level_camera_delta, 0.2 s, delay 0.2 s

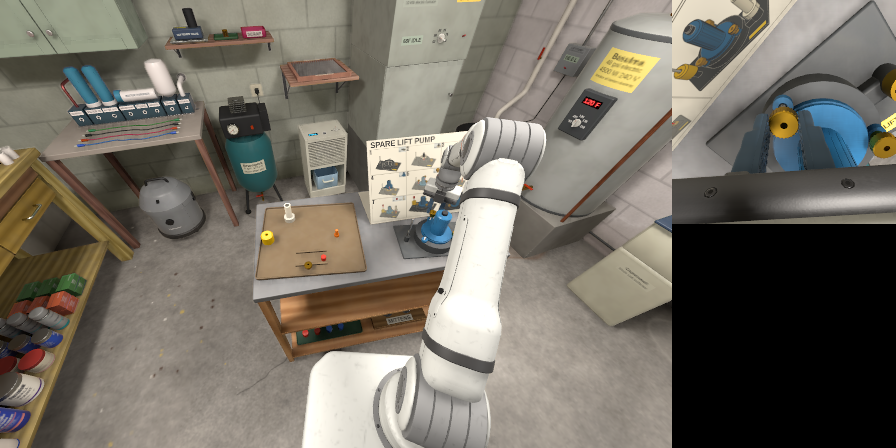R 363 634 644, 0 100 0, 86 0 -52, 25. Base. Camera 730, 0 74 67, 100 0 0

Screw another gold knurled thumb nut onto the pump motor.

R500513501498504499496 B500500500
